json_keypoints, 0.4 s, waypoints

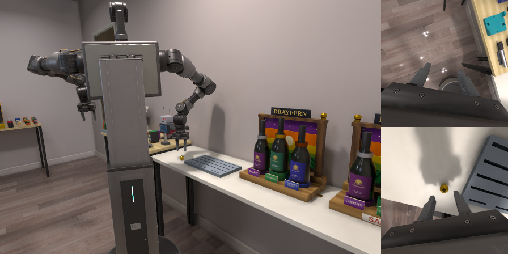R 303 -321 83, 0 0 -100, -54 -84 0, 45. L 514 297 308, 34 -3 -94, -9 -100 0, 66. Base. Camera -1237 -75 542, 96 -20 -19, -21 -98 -4
{"right": {"points": [303.7, -321.1, 203.0, 320.5, -294.0, 82.9, 285.9, -348.5, 83.1]}, "left": {"points": [473.7, 299.8, 420.8, 510.8, 253.8, 307.8, 518.2, 339.4, 308.1]}, "base": [0.0, 0.0, 0.000]}

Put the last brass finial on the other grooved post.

{"right": {"points": [303.9, -320.7, 143.3, 321.0, -293.6, 23.2, 286.3, -348.0, 23.3]}, "left": {"points": [473.0, 299.7, 421.1, 510.2, 253.7, 308.2, 517.5, 339.4, 308.5]}, "base": [0.1, 0.0, 0.000]}
